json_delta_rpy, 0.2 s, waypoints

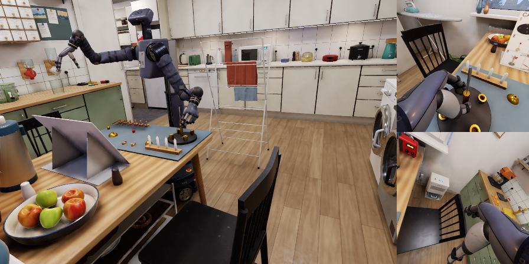R 607 -59 1187, 0 0 -100, 100 0 0, 96, tips 15 -12 123, 21 106 124, 4 106 125, -13 107 122, -28 104 102. L 159 633 855, 58 -18 -79, -28 -96 2, 24, tips 15 -27 124, 24 -66 126, 7 -66 125, -10 -41 65, -22 -40 58. Base. Camera 719 1753 1270, -48 -80 -35, -84 53 -7

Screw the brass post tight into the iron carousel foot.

{"right": {"position": {"x": 0.0, "y": 0.5, "z": -0.2}}, "left": {"position": {"x": 1.2, "y": -0.8, "z": 12.0}, "rotation": {"roll": 3.7, "pitch": 9.9, "yaw": 25.7}, "thumb": {"thumb_x": 0.1, "thumb_y": 0.6, "thumb_z": 0.0}, "index": {"index_x": 0.1, "index_y": -0.5, "index_z": -0.1}, "middle": {"middle_x": 0.0, "middle_y": -0.4, "middle_z": 0.0}, "ring": {"ring_x": -0.1, "ring_y": -0.1, "ring_z": 0.6}, "little": {"little_x": 0.8, "little_y": 0.3, "little_z": 1.5}}, "base": {"forward": -0.1, "left": 0.1, "turn_left": 0.0}}
